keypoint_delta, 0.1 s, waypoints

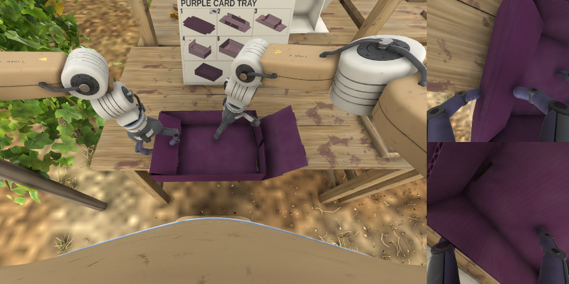R 58 552 393, -5 97 23, -64 14 -75, 126, tips 0 -74 146, 0 75 146. L -160 533 283, 24 97 3, 92 -23 32, 49, tips 0 32 132, 0 -33 133. Base. Head 0 60. Camera 579, 0 87 50, 100 0 0

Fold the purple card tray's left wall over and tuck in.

R494510500488493507519504507t500501500i500495503 L515514506452516489480494507t500499501i500505499 B500500500 E498499
